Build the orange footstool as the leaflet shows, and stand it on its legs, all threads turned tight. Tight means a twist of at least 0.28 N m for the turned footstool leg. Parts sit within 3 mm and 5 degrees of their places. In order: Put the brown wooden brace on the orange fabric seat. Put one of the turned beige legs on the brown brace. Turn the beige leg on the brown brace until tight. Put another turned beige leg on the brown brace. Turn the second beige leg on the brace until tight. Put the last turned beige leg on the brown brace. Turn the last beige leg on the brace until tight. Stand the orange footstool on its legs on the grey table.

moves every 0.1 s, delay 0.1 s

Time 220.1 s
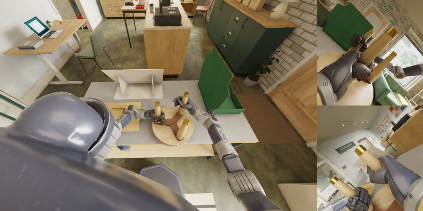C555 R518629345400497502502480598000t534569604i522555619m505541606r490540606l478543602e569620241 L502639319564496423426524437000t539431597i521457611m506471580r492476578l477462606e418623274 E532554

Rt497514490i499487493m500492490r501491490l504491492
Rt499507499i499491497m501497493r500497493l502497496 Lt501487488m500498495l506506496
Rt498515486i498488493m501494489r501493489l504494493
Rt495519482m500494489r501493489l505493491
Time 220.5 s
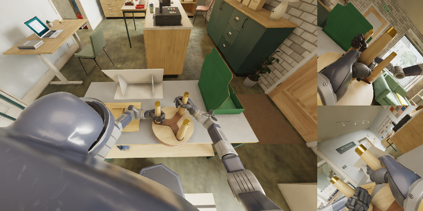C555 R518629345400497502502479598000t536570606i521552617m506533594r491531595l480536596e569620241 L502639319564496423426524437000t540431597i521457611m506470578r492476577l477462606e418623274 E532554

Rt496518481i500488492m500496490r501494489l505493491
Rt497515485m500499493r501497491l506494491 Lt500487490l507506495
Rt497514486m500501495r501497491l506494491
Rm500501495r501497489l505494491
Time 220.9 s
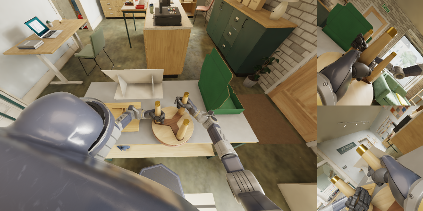C555 R518629345400497502502477597000t533575601i520545612m506528582r492525582l480533590e569621241 L502639319564495423426524437000t541431597i521457611m506470578r492476577l477463605e418623274 E532554

Rm499501495r500497489l504494490
hold
Rt502514486m500502496r499503498l503495491
Rm501502496r499505500l503495490
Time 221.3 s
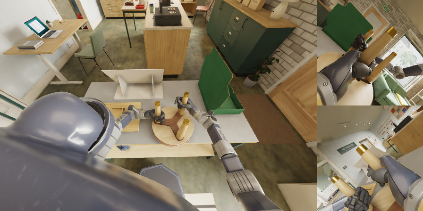C555 R518629345400497502502477597000t533574600i520544612m505529577r492523574l480530584e569620241 L502639319564496423426524437000t542431597i521457611m506470578r492476577l478464604e418623274 E532554

Rm501503497r499506502
Rm501503497r499505500l503496490
R501500498496501500500t500513488m501503497 L498500496499501505500
R501500500496507500500r499502497l504496490 L496501495499507505500
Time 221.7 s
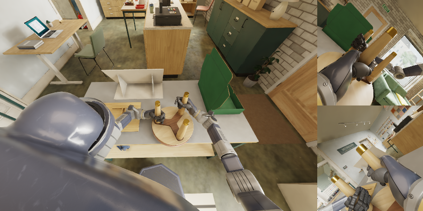C555 R518629345400496502502477597000t535575599i520544612m506532575r491528575l480530580e568621241 L502639319564496423426524437000t542431597i521457611m506470578r492476577l478464604e418623274 E532554

R501501503496514499500 L493501493499514504500
R502501504496517499500 L493501493499517505500
R503500505496518500500 L493500493499518505500
R504500506496518500500 L493500493500517505500
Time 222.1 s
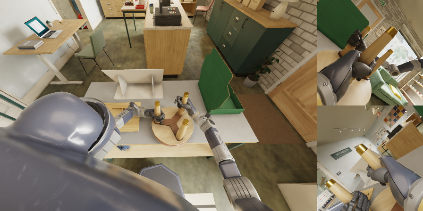C555 R518629348402496521522477595000t535575599i520544612m507532574r491528574l481530579e563626233 L499639318547496412415524453000t542431597i521457611m506470578r492476577l478464604e419620287 E532554

R504500506496518500500 L493500493500517505500
R504500506496518500500 L492500493500518505500e514483544
R505500505496516500500e484503499 L493500493500517505500e516484541
R504501503496510500500e490501504 L495500494500511505500
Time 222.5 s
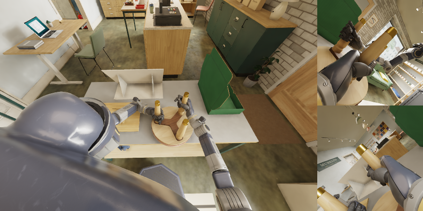C555 R519629351411496546545477586000t535575599i520544612m507532574r491528574l481530579e554630226 L495639317524496403406524476000t542431597i521457611m506470578r492476577l478464604e423616300 E532554

Re501498509 L497501493501505505500
hold
hold
L498500493
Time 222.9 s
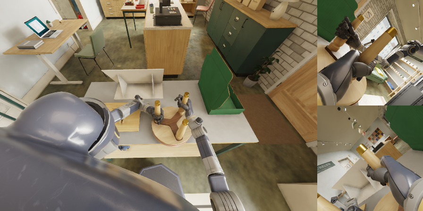C555 R519629352414496550550477584000t535575599i520543612m507532574r491528574l481530578e553631225 L495639317519496402405524481000t542430597i521457611m506470579r492476577l478464604e423615301 E532554

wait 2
L497500493501507504500
L495500493501511504500
L495500493501512505500
L495500492501512505500
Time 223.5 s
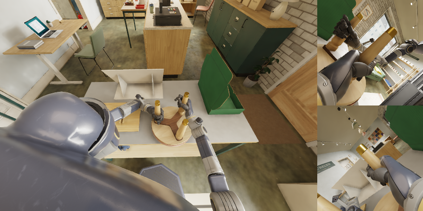C555 R519629352414496550550477584000t535575599i520543612m507532574r491528574l481530578e553631225 L494639317511496401404524488000t543430596i521457611m506470579r492476577l478464604e426614306 E532554

R503501499497501501500 L496500492
L497500493502505504500
R503501500
hold
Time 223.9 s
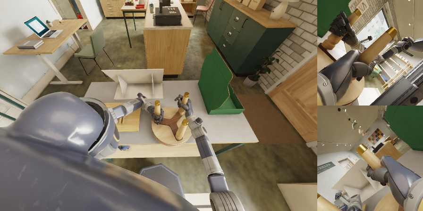C555 R520629352414496551550477583000t535575599i520543612m507532574r491528574l481530578e553631225 L493639317505496400403524495000t543430596i521457611m506469579r492476577l477464604e428613307 E532554

hold
Rt501507494i500497498m500501499r500501499l501499497
Rt500501500i500499500m500500501r500501500l500499500
Rt500499501i500501501m500501501r500501501l499501501
Rt499498501i500503501m500503501r499502501
Rt499498500i500504500m500504501r499503501l499502500
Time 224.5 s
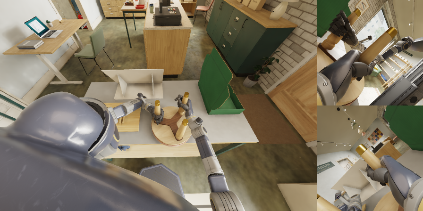C555 R520629352414496551551478583000t536572601i520545612m507531575r491528575l479531581e553631225 L493639317504495400403524495000t543430596i521457611m506469579r492476577l477464604e428613308 E532554

R503501499498500500500t496483512i500514506m499510519r498511517l497513514
R509501495t491460521i500528511m497532540r497535538l495537528
R517501489t484445520i500530510m497550543r497547539l492550525
R525500483t478443509i501520506m499531526r499532522l496533512
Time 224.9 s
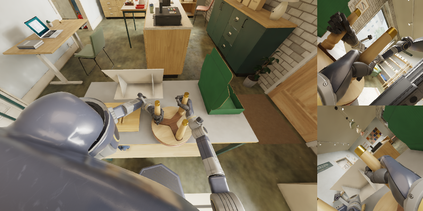C555 R522630351415497552552480583000t530545618i520566622m505551608r489549606l473555605e554631222 L493639316504495400403524495000t543430596i521457611m506469579r492476577l477464604e428613307 E532554

R531500478t487473503i501509502m500518508r499520508l500516500
R534501475t496495500i501504501m500505502r500509503l502505499
R533502475500498500500t501506500m500505501r500508502
R526503475500493500500m500503501l501503500e515497502
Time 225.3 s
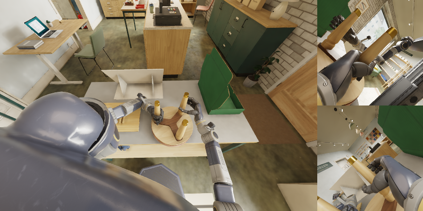C555 R536630343414497552551480584056t515509624i521581625m504579624r488579621l472583609e553632215 L492639316505495400403524494000t543430596i521457611m506469579r492476577l477464604e427613307 E532554

R517505474500488500500m500502501r500503500
R508506476500485500500
R499506478500482500500i500501500
R496506479501482500500
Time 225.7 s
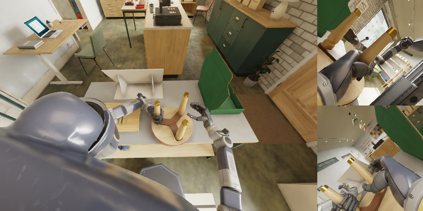C555 R542632333406497535535480592055t515511624i521582625m504582625r488583621l473585609e558631215 L492639316505495400403524494000t543430596i521457611m506469579r492476577l477464604e427613307 E532554

R496506480501482500500
R496506480500482500500
R496506479500482500500
R495506479500482500500
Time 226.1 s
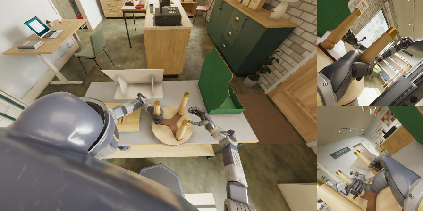C555 R540635324400497508509480598056t515511624i521582625m504582625r488583621l473585609e564629220 L492639316505495400403524494000t543430596i521457611m506469579r492476577l477464604e427613307 E532554

R495506479500482500500
R495506479500482500500
R495505479500482499500
R494505479500482499500
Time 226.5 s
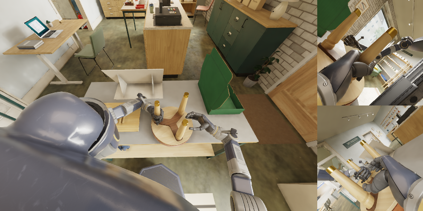C555 R538638315402497481482480596056t515511624i521582625m504582625r488583621l473585609e570625227 L492639316505495400403524495000t543430596i521457611m506469579r492476577l477464604e427613307 E532554

R491505479500482500500
R482503480500482500500e509482534
R473500480500482500500
R469499479500483500500
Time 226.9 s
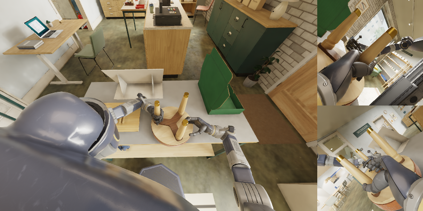C555 R532640306411497455456480588056t515511624i521582625m504582625r488583621l473585609e572622234 L492639316505495400403524495000t543430596i521457611m506469579r492476577l477464604e427613307 E532554

R467499478500483500500
R470499476500484500500
R476499476500485499500
R482499478500488499500
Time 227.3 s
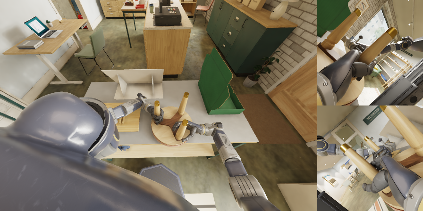C555 R519639297425497434436480574056t515511624i521582625m504582625r488583621l473585609e569622238 L492639316504495400403524495000t543430596i521457611m506469579r492476577l477464604e427613307 E532554

R488499483500492500500
R494499489
R498499494500499500500
hold
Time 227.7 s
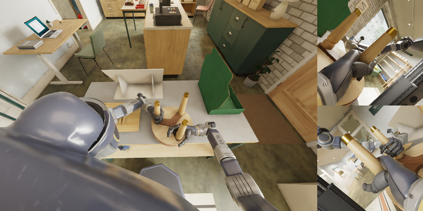C555 R515639293432497427429480567056t515511624i521582625m504582625r488583621l473585609e568622238 L492639316504495400403524495000t543430596i521457611m506469579r492476577l477464604e427613307 E532554

hold
Rt516516500i500490500m500490500r499490501l498491501
Rt515520501i502493502m499491502r497490501l498485501
Rt512532493i501485498m500485496r499485497l499485501
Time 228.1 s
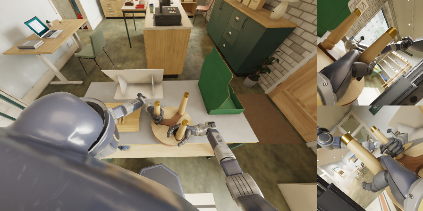C555 R515639293432497427429480567037t528523625i522576626m504575626r486575622l471576610e568622238 L492639316504495400403524495000t543430596i521457611m506469579r492476577l477464604e427613307 E532554

Rt504535485i501485497m501485495r500485496l500486499
Rt502534482i500485496m501486494r502486495l503487498
Rt500529478i499486495m501487493r502487494l504487497
Rt499524477i498486494m500487492r502487494l505488496
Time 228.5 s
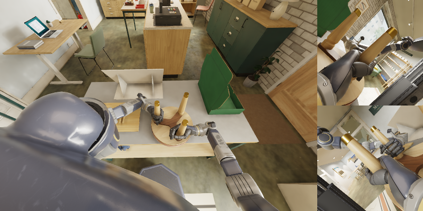C555 R515639293432497427429480567000t532562608i523560622m505557619r487557616l473558609e568622238 L492639316504495400403524495000t543430596i521457611m506469579r492476577l477464604e427613307 E532554

Rt497522474i498486494m500488492r501488493l504488495
Rt498519477i499486494m500489491r501488492l504489495
R500500496t498518480i499486494m501489491r502489491l504490494
Ri500487493m500490490r502490491l504490493
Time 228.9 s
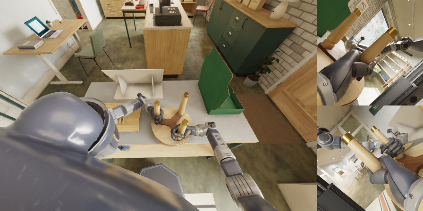C555 R515639293432497427429480567000t532567603i521557620m505542607r489542606l478543602e568622238 L492639316505495400403524494000t543430596i521457611m506469579r492476577l477464604e427613307 E532554

Ri500487493m500491489r503491490l505491492
Rt498510497i500489496m500496493r500494492l501499497
Rt500510497i498487493m500493489r501492489l504494493
Rt499511495m500494488r500493489l505493491
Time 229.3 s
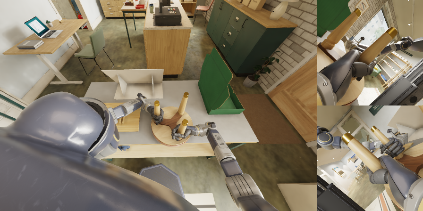C555 R515639293432497427429480567000t534567606i522555619m505532596r491532595l480536595e568622238 L492639316505495400403524494000t543430596i521457611m506469579r492476577l477464604e427613307 E532554

Rt499512492m500495489r501494489l504494492
Rt498512491i500495497m500498492r501495489l503498497
Rt496512492i500497499m501499493r501495489l502500500
Ri500498500m501499492r500496489
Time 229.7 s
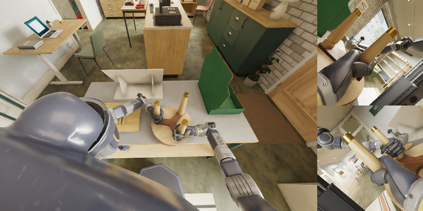C555 R515639293432496427429479567000t535566607i521550615m505528583r492525582l481532590e568622238 L492639316504495400403524494000t543430596i521457611m506469579r492476577l477464604e427613307 E532554

Rt495513491m501499492r499497489
hold
Rt505513490m499503497r500501495
Rt506513490r501500494
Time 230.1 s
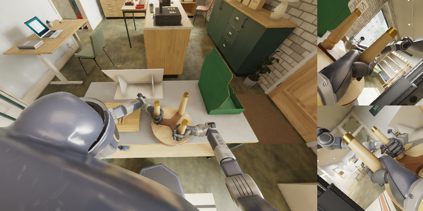C555 R515639293432496427429479568000t535566606i521551617m506529578r491526578l480532590e568622238 L492639316504495400403524494000t543430596i521457611m506469579r492476577l477464604e427613307 E532554

hold
Rt503512491
R500500497500500498500
R498500499500506498500i500498499
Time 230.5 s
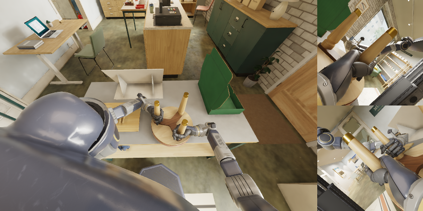C555 R515639292431496427430479568000t540565606i521550616m505530578r492526578l481532591e568623237 L492639316505495400403524494000t543430596i521457611m506469579r492476577l477464604e427613307 E532554

R496501501499513498500e503502492
R496501502499516498500
R497501503500517498500
R497501504499517498500 L499499493
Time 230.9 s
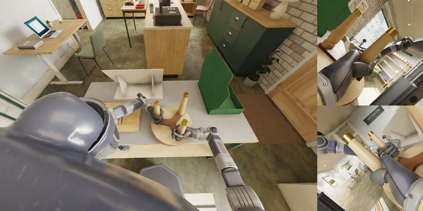C555 R512639295417496445446479582000t540565606i521550616m505530578r492526578l481532591e565628226 L492639317505495400403524494000t543430596i521457611m506469579r492476577l477464604e427613307 E532554

R497501504499518499500
R497501504499518499500
R498501504499516498500
R499501503499510498500
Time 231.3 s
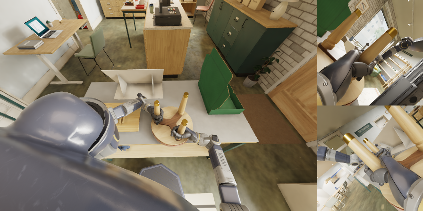C555 R511639298406496467468479592000t541565606i521550616m505530578r492526577l481532590e557632214 L492639317505495400403524494000t543430596i521457611m506469579r492476577l477464604e428613307 E532554

hold
hold
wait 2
R501497500 L499495493
R501492500 L499491493
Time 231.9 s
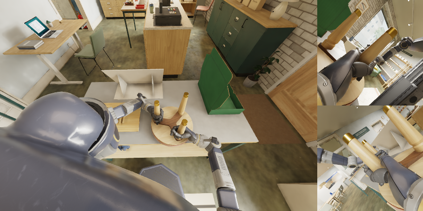C555 R510639299405496469471479593000t541565606i521550616m505530578r492526577l481532590e555632213 L492639317504495400403524494000t543430596i521457611m506470579r492476577l477464604e427613307 E532554

R501487499 L499487492
R501482499499502498500 L499483492502503504500
R502474501494501500500 L500475493497503507500e499490511
R503466502488501504500 L501469494491503510500e497490510
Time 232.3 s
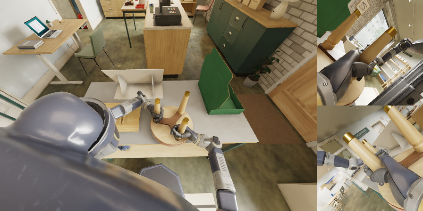C555 R510633298405492470472481594000t541565606i521550616m505530578r492526577l481532591e553632211 L492633317504492400402520494000t543430596i521457611m506470579r492476577l478465604e424612306 E532554

R504465503486501505500 L502468495489503511500e498492509
R504466504485500505500 L502469496488503511500e499492509
R505468506485500505500 L503470497488503511500e500492510
R505471506485500505500 L503472498488504511500e500492511
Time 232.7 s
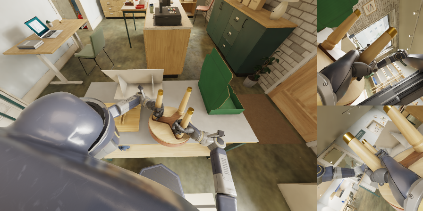C555 R512618301407473473473498596000t541565606i521550616m505530578r492526578l481532591e551633209 L493619319507471405401506491000t543430596i521457611m506470579r492476577l478465604e419611303 E532554

R505473507485500505500 L504474498487504511500e502492512
R506475507485500506500 L504476499487504511500e504496509
R506479508485500506500 L504479499487504510500e507500506
R506482509484499505500 L505481500487504510500e509502505
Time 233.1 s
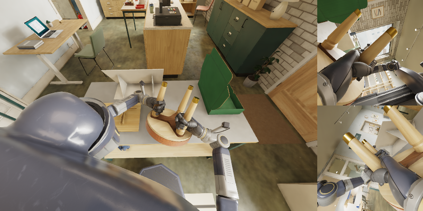C555 R514605305413455482472516595000t541565606i521550616m505530578r492526578l481532591e551633209 L496608322512451413401490492000t543430596i521457611m506470579r492476577l478465604e417612300 E532554

R507484509484499505500 L506483501487504510500e511502506
R507487510485499506500 L506485501486505510500e511503507
R507491511484499506500 L506488502486505510500e511503508
R507492511484498506500 L506490502486504510500e511503508
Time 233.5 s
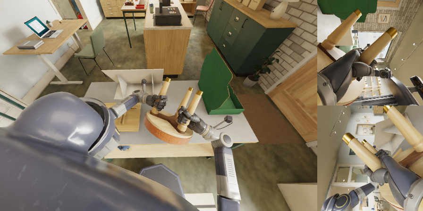C555 R518598310420441494469533589000t541565606i521550616m505530578r492526577l481532591e552633210 L498602327519435427403475496000t543430596i521457611m506470579r492476577l478465604e418615296 E532554

R508493511484498507500 L507490503486504510500e511502508
R508494511484498507500 L507490503485505510500e512501509
R508495512483498507500 L507490504485505510500e511501510
R508496512483498507500 L507491504485505510500e511500511
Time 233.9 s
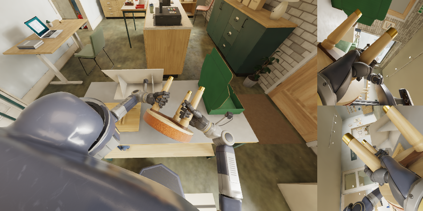C555 R523594318430429511462549579000t540565606i521550616m505530578r492526577l481532591e554632211 L502600334531422445408460505000t543430596i521457611m506469579r492476577l478465604e420619292 E532554

R508497512483497507500 L507492504484505509500e511500511
R508498513483497507500 L507493505484504509500e510499512
R508500513483497507500 L508494505484504509500e509499513
R508501513483497508500 L509491505484505509500e506496516
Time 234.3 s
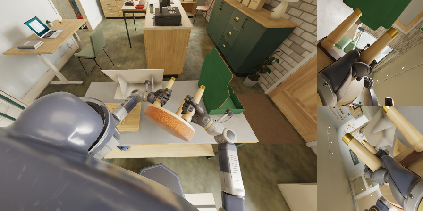C555 R527593324439425525456559568000t540565606i521550616m505530578r492526577l481532591e558632213 L506599339540417461414452513000t543430596i521457611m506469579r492476576l478465604e423622289 E532554

R508502512483497508500 L509491505484505509500e505496517
R507503512483497508500 L509494505483505509500e506496516
R506505512482496509500 L508496506482504509500
R506506512482496509500e527489520 L508497506482504509500
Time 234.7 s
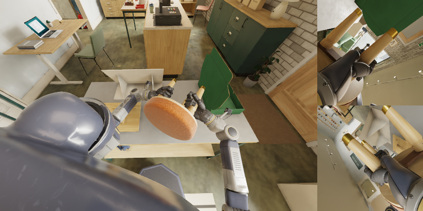C555 R532593332450424542447565554000t540565606i521550616m505530578r492526577l481532591e561630216 L510599345552417480421444525000t543430596i521457611m506469578r492476576l478465604e423622288 E532554

R506507512482496509500e527489520 L508498506482504508500
R506508511482496509500e524489520 L509499506482504508500
R505509510483496509500e523489520 L509499506481504508500
R505510509483496510500 L508500505481504508500
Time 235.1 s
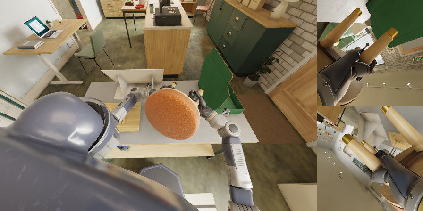C555 R536596339460430559437568539000t540565606i521550616m505530578r492526577l481532591e567628219 L513601351563423499429441538000t543430596i521457611m506469578r492476576l478465604e421620290 E532554

R504511509482496510500 L508501505481504508500
R504512508482496510500 L507502505481503508500
R503513507482496510500 L507503504481503508500
R503513507482496511500 L507504504480503508500
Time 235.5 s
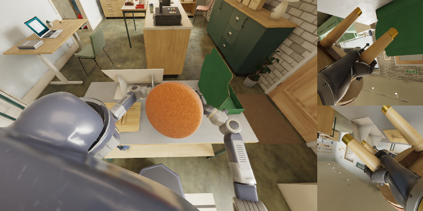C555 R540600345470440574428565524000t540565606i521550616m505530578r492526577l481532591e571626221 L517605356573433515437442552000t543430596i521457611m506469578r492475576l478465604e419618292 E532554

R502514506482496511500 L506505504480503508500
R501515505483496511500 L506506504480502508500l505504497
R501520504483496511500 L506511503480502508500e508493520
R500525503482496512500 L505516502480502508500
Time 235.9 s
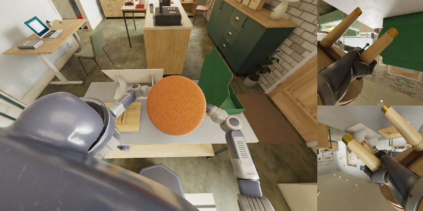C555 R543607351477454586419558509000t541565606i521550616m505530578r492526577l481532591e575624224 L519610360581450529445447564000t543430596i521458611m506469578r492475576l478465604e417615295 E532554

R500527502482497512500e512488518 L505519502479502508500
R499528501483497512500e511488518 L505520501479501508500
R499529500483497512500 L504521500480501507500
R498530498483497512500 L504521500480501507500
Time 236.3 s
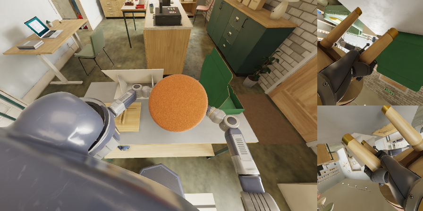C555 R545620354482472594411546497000t541565606i521550616m505530578r492526577l481532591e577622226 L521622363587470538452456576000t543430596i521458611m506469578r492475576l478464604e416613298 E532554

R498529497483497512500 L503521499479500508500
R497529496483497512500 L502522498479500508500
R496530495483498512500 L501523498480500507500
R495529494484498512500 L501522497481499507500
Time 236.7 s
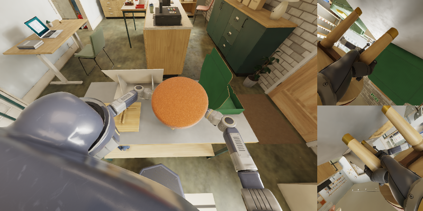C555 R546634355484493599406531487000t541565606i521550616m505530578r492526577l481532591e578621229 L521635364590492542457469585000t543430596i521458611m506469579r492475576l478464604e417611302 E532554

R495521494490498509500 L501516497486499504500e515495520
R496513494 L501509497e516497518
R495508493 L501505497e517500515
R496506493499498503500 L501503497e517501513
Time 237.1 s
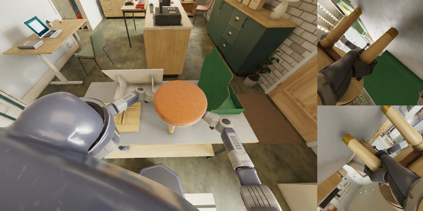C555 R546643355484502599404523484000t541565606i521550616m505530578r492526577l481532591e577621230 L521643363590503543459475588000t543430596i521458611m506469579r492475576l478464604e418611303 E532554

R496506494 L501503497e517501514
R496506494 L501503498e516501513
L501501497e515501513
hold
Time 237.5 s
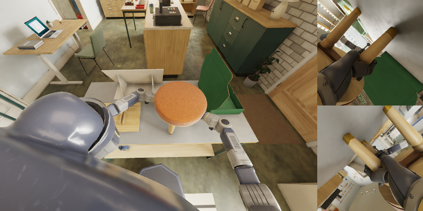C555 R546645356484504599404521484000t541565606i521551616m505530578r492526577l481532591e577621231 L521645364590505543459477588000t543430596i521458611m506469579r492476577l478464604e418610305 E532554

hold
Rt502507495i500499499m500500499r500499497l501499499 L500502497t499494496i499502499m500500498r500500498l503502498
Rt500501500i500501500m500501500r500500501l500501500 Lt501500500i500501500m500501500r500501500l501500500
Rt500499501m500501501r500501501l500501501 Lt500501500i500499500m500499500r500499501l499499500
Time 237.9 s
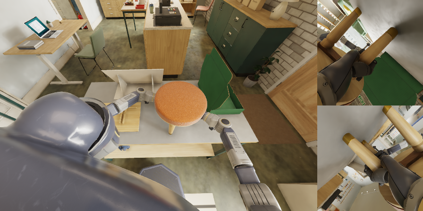C555 R546645356484504599404521484000t542564606i522551616m505530578r492526578l480532591e577621232 L521645364590505543459477588000t544431597i521457611m506470579r492476577l478464604e418610305 E532554

Rt499499500i500502501m500503501r499502501l500502501 L500502498t499500500i500498501m500497501r499498501l499498501
Rt500499499i500503501m500504501r499503501l500502501 Lt500501500i501497501m500496501r499497501l499499500
Rt495485508i501513505m500513518r498513516l499513508 Lt498515512i504487507m499487518r498488516l497490503
Rt485459516i501530508m499536537r496538534l498540518 Lt489538524i503470512m499462537r496454538l498465504
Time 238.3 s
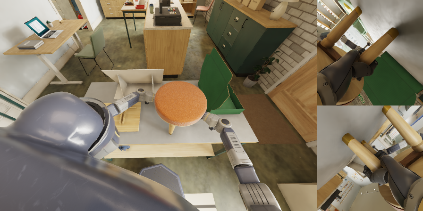C555 R546645356483504599404520483000t541560608i522554617m506532581r491528581l478535593e577621232 L521645364590505543458479588000t544435599i522454612m506467582r491474580l476461605e419611305 E532554

Rt481447515i500534507m499553539r496562535l496547516 Lt476559523i501460511m499452537r497439537l503452502
Rt477444504i499521503m499542524r496546522l495536506 Lt469563511i498471506m499466522r498454521l501461500
Rt486473500m500523508r500524506l499515499 Lt484530503i496485501m499480507r500483504l500483499
Rt495496500i499501500m500507502r501505501l499508498 Lt493505500m500490503r500494501
